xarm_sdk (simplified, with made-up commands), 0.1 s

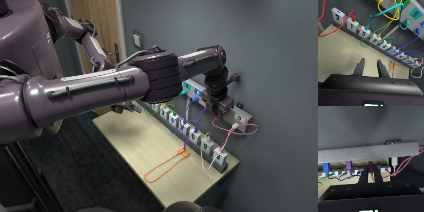R 657 44 216, 25 13 -96, 45 -89 0, 15. L 350 204 166, 63 23 -75, 66 -67 34, 36. Base. Camera 300 -542 796, 16 76 -63, 98 -20 0
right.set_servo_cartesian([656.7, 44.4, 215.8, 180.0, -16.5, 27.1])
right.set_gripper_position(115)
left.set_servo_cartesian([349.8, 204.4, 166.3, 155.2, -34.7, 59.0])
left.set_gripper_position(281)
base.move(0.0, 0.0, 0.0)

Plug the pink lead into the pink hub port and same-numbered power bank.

right.set_servo_cartesian([659.5, 44.8, 215.8, 180.1, -16.9, 27.0])
right.set_gripper_position(2)
left.set_servo_cartesian([349.8, 203.7, 166.4, 155.2, -34.7, 59.0])
